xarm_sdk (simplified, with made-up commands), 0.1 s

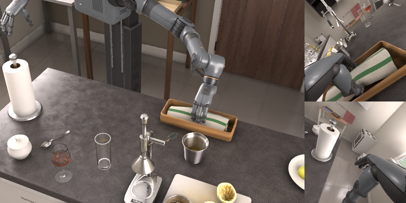R 547 -35 255, 0 0 -100, 99 -11 0, 96, tips 17 -13 122, 29 106 123, 6 107 125, -18 107 121. L 318 796 54, 0 0 -100, -96 -27 0, 53, tips 18 -14 123, 27 -83 124, 6 -84 124, -16 -83 121. Camera 1460 1380 1149, -63 -45 -63, -61 79 3
right.set_servo_cartesian([546.5, -35.1, 255.4, 179.8, 0.0, 83.9])
right.set_gripper_position(850)
right.move_thumb(16.8, -12.7, 121.9)
right.move_index(29.1, 106.0, 123.5)
right.move_middle(5.6, 107.0, 124.6)
right.move_ring(-18.0, 106.8, 121.1)
left.set_servo_cartesian([317.9, 796.3, 53.7, 180.0, 0.2, -74.5])
left.set_gripper_position(473)
left.move_thumb(17.9, -13.6, 123.2)
left.move_index(26.9, -82.9, 124.2)
left.move_middle(5.6, -84.3, 124.0)
left.move_ring(-15.8, -83.1, 121.1)

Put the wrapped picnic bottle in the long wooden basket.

right.set_servo_cartesian([546.6, -34.6, 255.4, 179.8, 0.0, 83.9])
left.set_servo_cartesian([318.0, 796.5, 67.5, 179.9, 0.2, -74.5])
left.set_gripper_position(562)
left.move_thumb(16.9, -6.6, 123.2)
left.move_index(26.9, -86.9, 124.2)
left.move_middle(5.6, -87.4, 125.1)
left.move_ring(-15.8, -87.6, 121.1)
